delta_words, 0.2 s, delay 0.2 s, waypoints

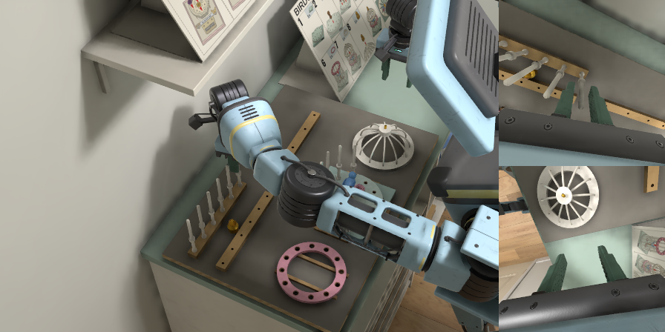R 283 1218 1273, 0 100 0, -88 0 48, 52. L -110 1277 1077, 0 100 -1, 34 1 94, 24. Base. Camera 2196, -5 77 64, 100 6 0

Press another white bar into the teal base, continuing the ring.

R right 0 tipaway 0 L near 2 tipaway 0 close 24 B499500500
